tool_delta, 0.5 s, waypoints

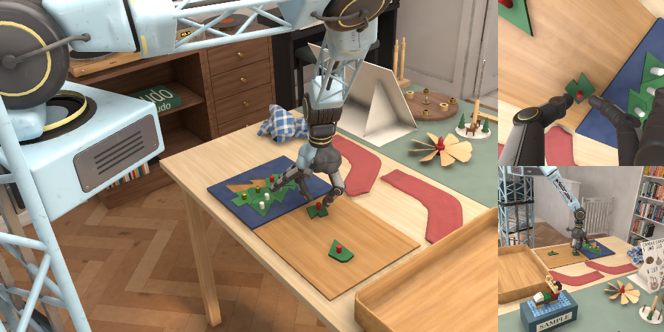R 117 805 1126, -5 100 3, -87 -6 48, 26, tips 0 -26 176, 30 124 157, 0 24 178, -30 124 157. Camera 861, -5 52 85, 100 9 0

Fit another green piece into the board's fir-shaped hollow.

R500499512500500499486t500508500i500500501m500492500r500500500
